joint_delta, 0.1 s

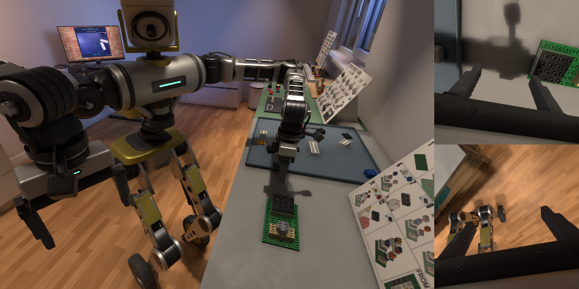R joints -11 116 17 123 115 -80 37, 331 -327 225, 0 0 -100, 0 -100 0, 110. L joints 87 50 -97 111 85 -82 89, 412 197 81, 1 0 -100, 47 -88 1, 80. Torso joints 330. Base. Camera 658 -357 520, -60 61 -51, 71 70 1

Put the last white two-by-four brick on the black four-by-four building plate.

R499500500501499501501500 L505605484566494507460500 B500500500
